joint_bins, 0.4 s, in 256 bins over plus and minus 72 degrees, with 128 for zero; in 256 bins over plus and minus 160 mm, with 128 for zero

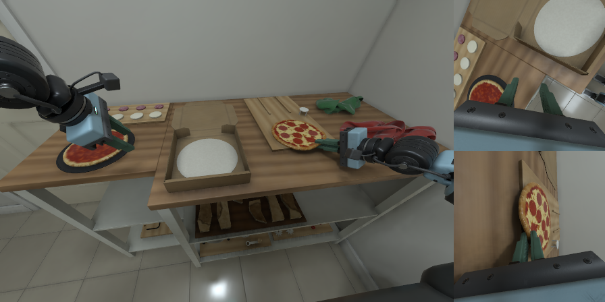R joints 110 86 -91 114 -106 17 -77, 574 -386 29, 80 37 -47, 43 19 88, 7. L joints 137 53 -89 112 -92 76 -13, 554 208 128, 42 -20 -89, -88 -31 -35, 44. Torso joints 347. Base. Camera 216 -11 373, 72 -10 -68, -13 -99 0

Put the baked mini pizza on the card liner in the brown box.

130 129 131 129 132 131 126 16 128 128 128 128 128 128 128 103 128 128 128 128
